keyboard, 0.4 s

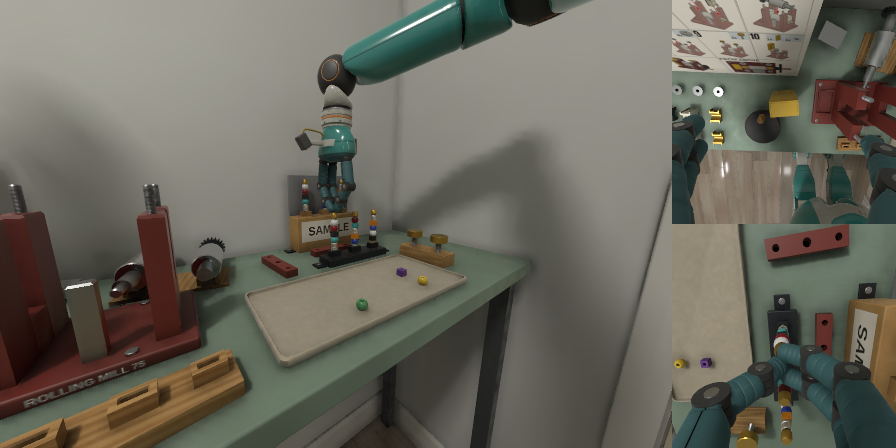R 1 44 456, 0 100 0, -58 0 82, 0, tips 0 -5 144, 12 3 146, -12 4 146. L -421 -133 124, 0 100 0, 83 0 56, 126, tips 0 75 145, 12 -74 147, -12 -74 147. Base. Head -34 10. Camera 947, 0 18 98, 100 0 0

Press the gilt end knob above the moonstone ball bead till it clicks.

R> f5 thumb 0 1 0 index 0 -1 -1 middle 0 -1 0
